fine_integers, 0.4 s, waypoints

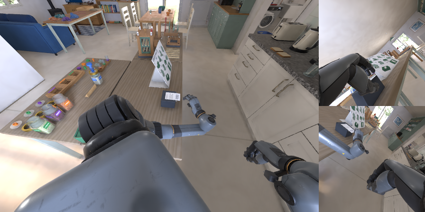R 472 -52 1006, 0 0 -100, 71 70 0, 0, tips 17 40 124, 24 53 126, 6 52 125, -13 52 121. L 565 376 904, 13 79 -60, -13 -59 -80, 32, tips 17 -22 124, 26 -71 125, 6 -71 124, -15 -71 121. Base. Head 56 51. Camera 94 63 1487, 36 53 -77, 83 -56 0
47238,-5186,100643,12057,28966,5,0,1702,3958,12391,2395,5261,12553,560,5198,12487,-1300,5190,12103,56529,37582,90412,-22044,2210,-710,3200,1717,-2248,12376,2571,-7093,12471,560,-7103,12445,-1477,-7141,12087,0,0,0,9725,8827

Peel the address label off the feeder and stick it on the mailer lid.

47225,-5140,100672,12067,28980,16,0,1951,6054,11491,2287,3952,11976,560,4575,12175,-1338,5103,12089,56328,38390,90349,-21889,-522,38,3226,1704,-2241,12372,2579,-7084,12473,560,-7094,12448,-1493,-7220,12093,-6,0,-6,9721,8827
